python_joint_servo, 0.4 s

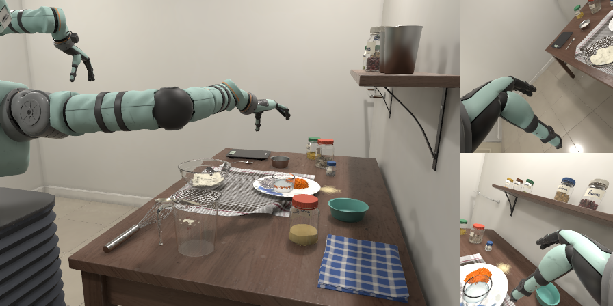R joints -5 94 16 88 52 -53 108, 523 -680 292, 60 -13 -79, 35 -84 41, 81, tips 13 -11 103, 18 89 104, 3 90 105. L joints 137 40 -79 99 128 -109 124, 438 -44 424, 0 0 -100, -100 0 0, 81, tips 13 10 103, 18 -89 104, 3 -90 105. Torso joints 205. Camera -612 -887 468, 93 28 -24, 29 -96 0
right.servo_j([-0.084, 1.647, 0.272, 1.543, 0.915, -0.929, 1.880])
right.gripper.move(0.081)
right.move_thumb(0.013, -0.011, 0.103)
right.move_index(0.018, 0.089, 0.104)
right.move_middle(0.003, 0.090, 0.105)
left.servo_j([2.385, 0.707, -1.371, 1.733, 2.236, -1.901, 2.163])
left.gripper.move(0.081)
left.move_thumb(0.013, 0.010, 0.103)
left.move_index(0.018, -0.089, 0.104)
left.move_middle(0.003, -0.090, 0.105)
torso.move(0.205)

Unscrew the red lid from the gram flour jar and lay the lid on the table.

right.servo_j([0.091, 1.781, -0.252, 1.232, 0.280, -0.325, 2.030])
right.move_thumb(0.013, -0.010, 0.103)
left.servo_j([2.383, 0.708, -1.371, 1.736, 2.235, -1.899, 2.163])
torso.move(0.206)
